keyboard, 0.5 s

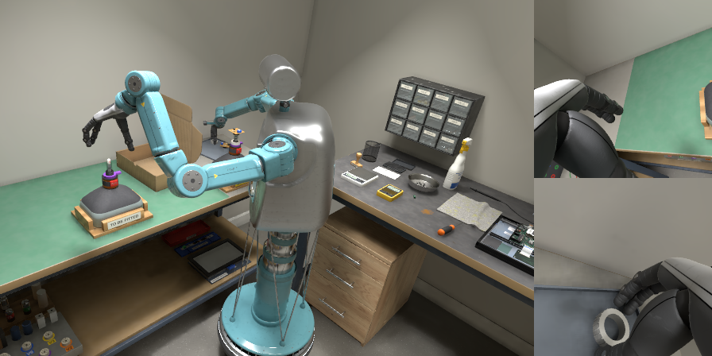R -196 887 2079, 0 100 2, -22 -2 98, 50, tips 15 14 125, 24 79 126, 7 78 125. L -392 489 1028, 0 100 0, 100 0 -9, 96, tips 15 12 123, 21 -106 124, 4 -106 125. Base. Camera 909, 6 47 88, 99 -12 0

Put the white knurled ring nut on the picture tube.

R> x27 thumb 0 7 0 index 0 -7 0 middle -1 -5 0
